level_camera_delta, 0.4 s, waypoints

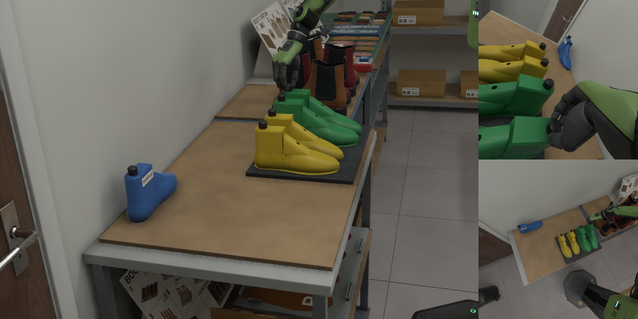R 119 576 1846, 0 100 0, -74 0 -67, 20, tips 15 28 124, 24 64 125, 6 62 125, -10 40 64. Base. Camera 746, -3 41 91, 100 7 0

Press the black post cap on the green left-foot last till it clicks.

R500498499500500500495t501503500i500499500m500499500r500500499 B500500500
